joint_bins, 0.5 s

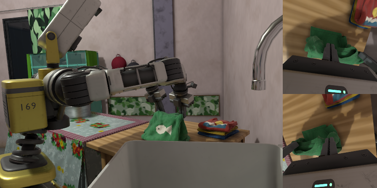R joints 98 19 -106 63 -81 58 36, 627 -72 147, 33 23 -92, 18 -97 -18, 3. L joints 94 19 -97 70 82 -68 -115, 612 70 150, 37 -10 -93, 17 -97 17, 2. Torso joints 310. Base. Camera -187 -873 400, 57 81 -12, 81 -58 -5

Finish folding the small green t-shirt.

144 152 122 177 143 146 143 0 133 146 137 178 144 107 152 0 128 128 128 128
